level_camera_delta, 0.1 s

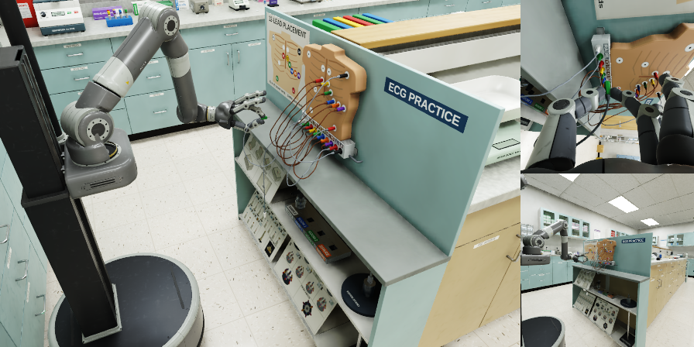R -18 675 1389, 99 10 -4, 10 -99 -10, 5, tips 0 -15 175, 30 95 176, 0 14 178, -30 98 175. Base. Camera 1580, -1 56 83, 100 2 0

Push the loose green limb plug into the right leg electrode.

R539486496509507495495t500526486i500501499m500458474r500500500
